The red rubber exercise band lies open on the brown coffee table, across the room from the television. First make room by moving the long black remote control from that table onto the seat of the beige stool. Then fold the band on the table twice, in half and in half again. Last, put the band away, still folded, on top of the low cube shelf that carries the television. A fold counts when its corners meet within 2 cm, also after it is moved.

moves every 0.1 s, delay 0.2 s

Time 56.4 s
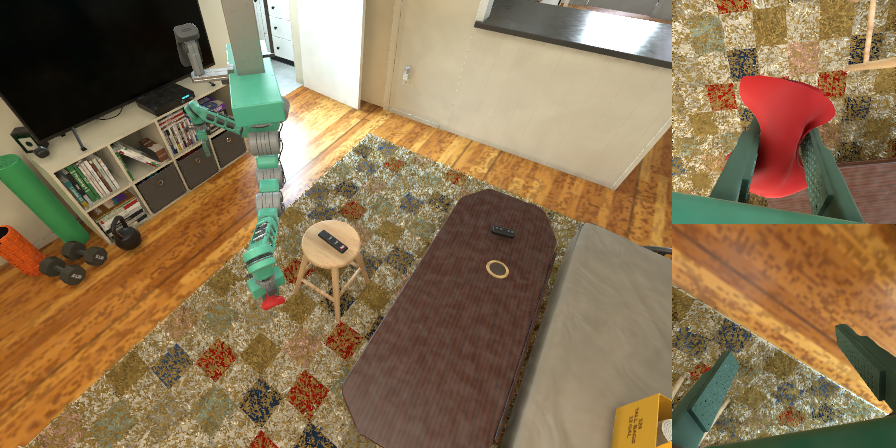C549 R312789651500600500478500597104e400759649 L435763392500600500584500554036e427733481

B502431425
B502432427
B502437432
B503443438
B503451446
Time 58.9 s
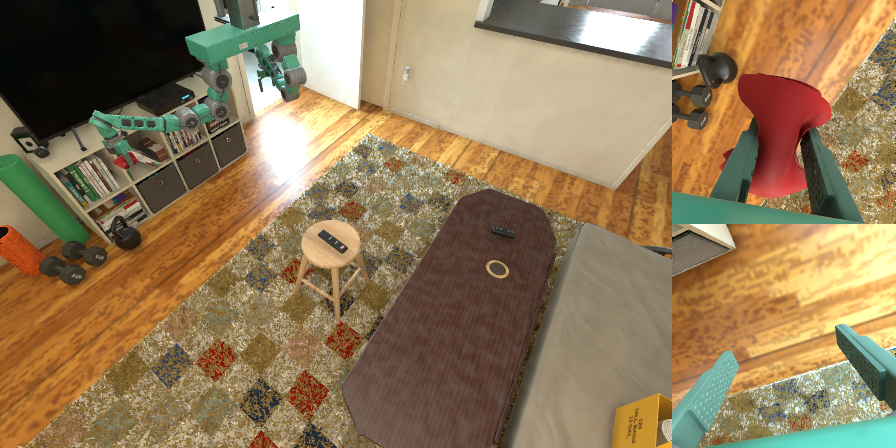C549 R375789832500600500567500574104e424759758 L232764584500600500592500462036e301733640

B530470455
B524477466
B517484476
B509491487
L500499497
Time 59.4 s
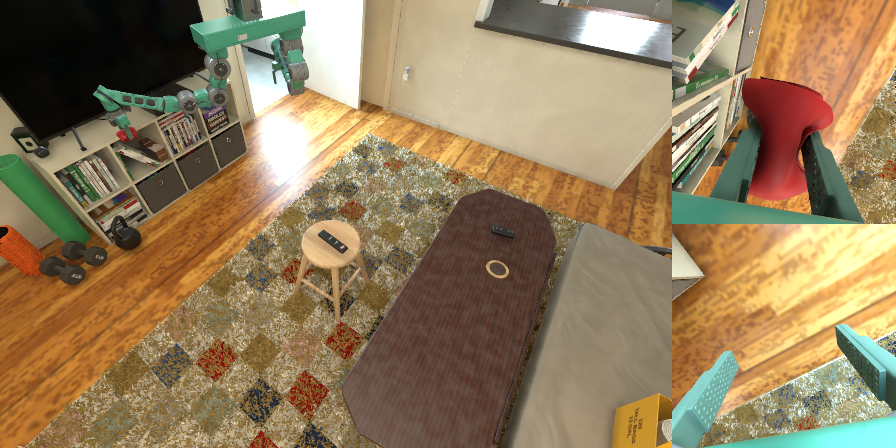C549 R397789858500600500580500561104e431759775 L212764639500600500584500446036e289733681

hold
hold
hold
hold
hold
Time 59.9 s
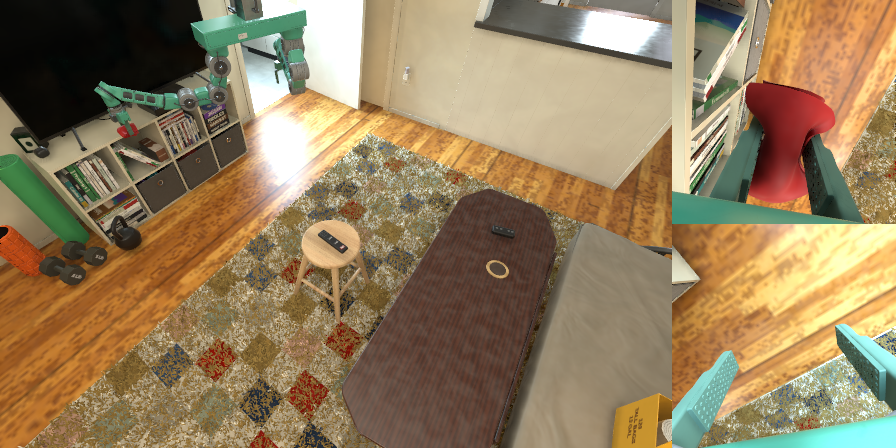C549 R400789859500600500581500559104e432759777 L209764644500600500583500444036e288733686

hold
hold
hold
hold
L493500508
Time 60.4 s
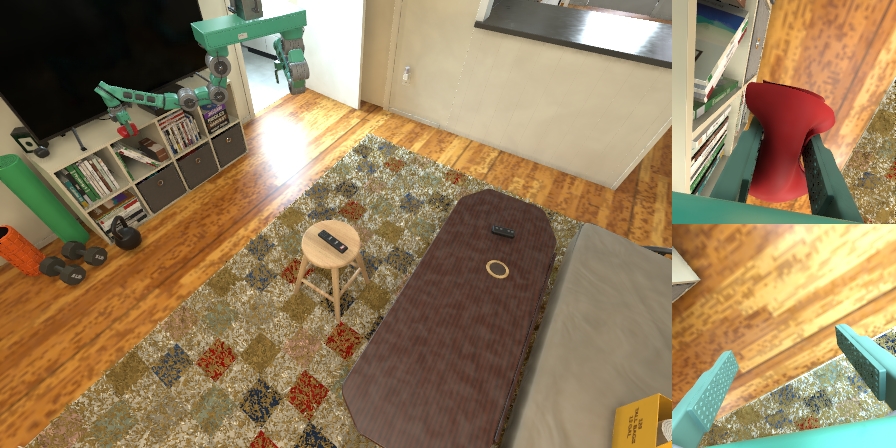C549 R400789859500600500581500559104e432759777 L209764645500600500583500444036e288733686

L484501516e492493506
L474501526500501500500
L468500532
L464501536500501500500
Re500501500 L463501537500501500500e479484512
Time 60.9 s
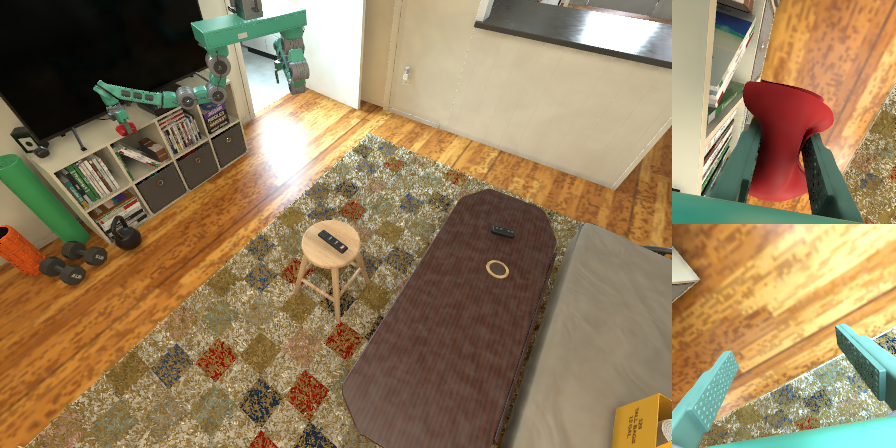C549 R400789859500600500581500559104e432759777 L204764650500600500583500444036e285731688

L462501538
L463502536500501501500
L465508533
L469512527500501501500
L476513519
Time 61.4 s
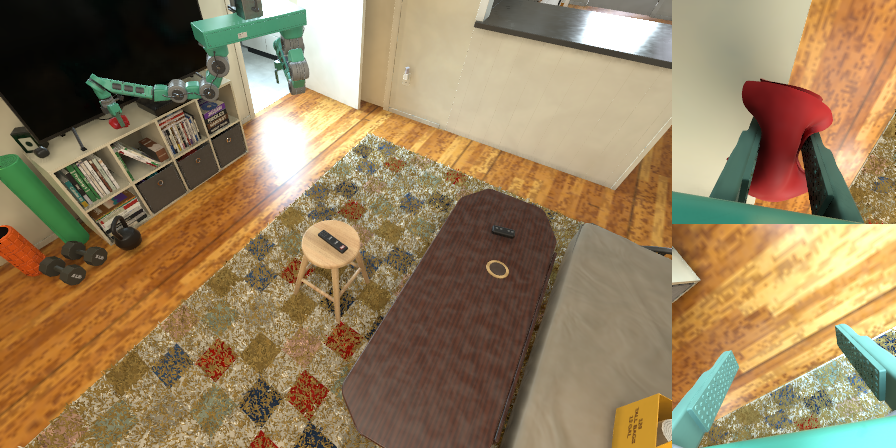C549 R400789860500600500581500559104e432759777 L184765670501600500582500442036e272722695

L483511512
L491506506
hold
hold
hold
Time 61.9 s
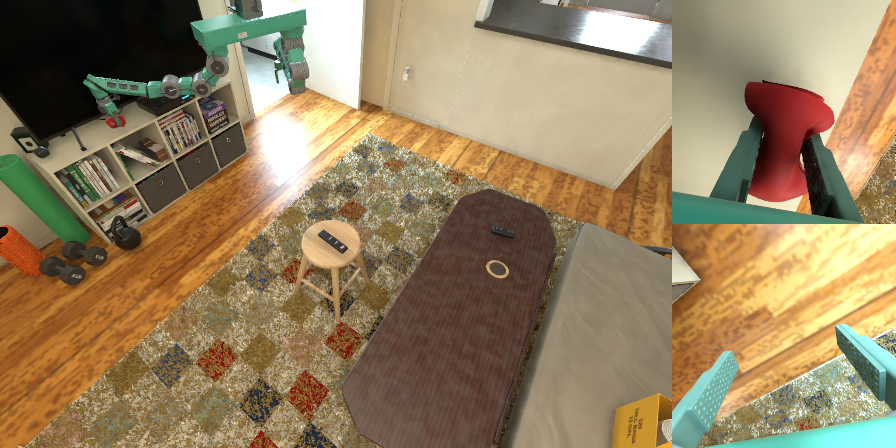C549 R400789860500600500581500559104e432759777 L175770678500600500581500442036e266720697

hold
L500509500
L499517500
L500522501
L500518501500500500515
